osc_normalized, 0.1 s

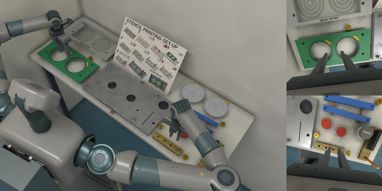R 413 -402 87, 1 1 -100, -8 -100 -1, 28. L 611 405 91, 0 0 -100, -19 -98 0, 56. Base. Camera -203 -545 1339, 50 26 -83, 46 -89 0

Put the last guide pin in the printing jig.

[-0.031, -0.040, 0.002, 0.002, 0.000, -0.003, 0.57, 0.000, 0.000, 0.000, 0.003, -0.001, -0.002, 0.12, 0.000, 0.000, 0.000]
